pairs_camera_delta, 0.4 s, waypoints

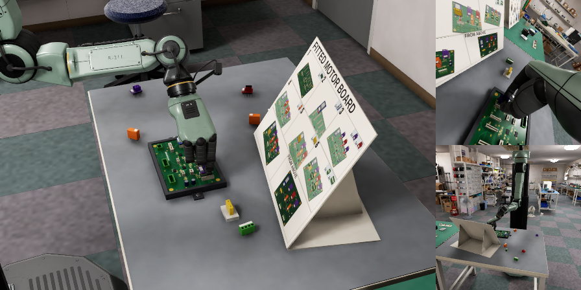R -28 42 1281, 9 81 58, 28 54 -80, 3, tips 19 39 149, 21 69 150, 8 54 76, -14 52 68. Base. Camera 819, -4 -82 -57

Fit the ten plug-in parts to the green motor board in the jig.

position x=+1 y=+2 z=+2 rotation rx=-1.7 ry=-1.6 rz=+4.5 grip=-3 thumb thumb_x=+1 thumb_y=+9 thumb_z=-2 index index_x=+1 index_y=-9 index_z=-3 middle middle_x=+0 middle_y=+0 middle_z=+0 ring ring_x=+0 ring_y=+0 ring_z=+0 | base forward=+0 left=+0 turn_left=+0.0
